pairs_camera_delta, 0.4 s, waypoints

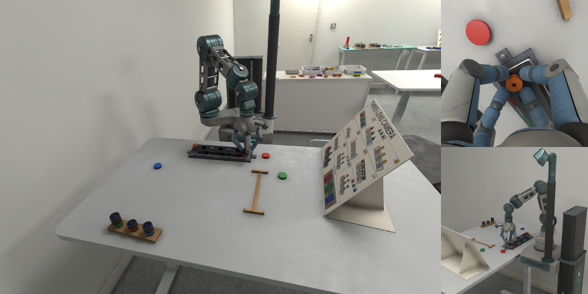R 122 1 978, 7 85 51, -100 7 3, 30, tips 0 -24 157, 24 0 157, 0 24 157, -24 0 157. Base. Camera 568, -7 -85 -52

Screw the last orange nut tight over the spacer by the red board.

position x=+0 y=+0 z=+0 rotation rx=-3.3 ry=-43.0 rz=-25.3 grip=+3 thumb thumb_x=+0 thumb_y=-2 thumb_z=+0 index index_x=+2 index_y=+0 index_z=+1 middle middle_x=+0 middle_y=+1 middle_z=+0 ring ring_x=-1 ring_y=+0 ring_z=+0 | base forward=+0 left=+0 turn_left=+0.0
